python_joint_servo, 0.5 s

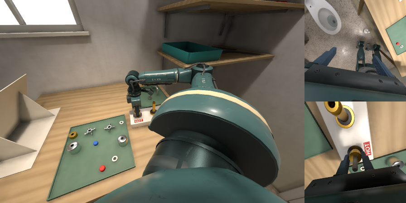R joints 60 85 -66 113 -95 86 166, 367 -415 896, 0 0 -100, -67 74 0, 36. L joints -6 124 37 119 -46 96 -136, 307 281 1163, 0 0 -100, 0 -100 0, 110. Torso joints 370. Base. Head -61 38. Camera 72 -75 1311, 39 -69 -61, -87 -49 0
right.servo_j([1.045, 1.483, -1.152, 1.973, -1.654, 1.493, 2.894])
right.gripper.move(0.036)
left.servo_j([-0.103, 2.167, 0.654, 2.070, -0.802, 1.672, -2.367])
left.gripper.move(0.110)
torso.move(0.370)
base.move(0.000, 0.000, 0.000)
head.move(-1.056, 0.661)

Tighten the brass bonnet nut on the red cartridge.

right.servo_j([1.044, 1.483, -1.150, 1.973, -1.655, 1.493, 2.815])
right.gripper.move(0.051)
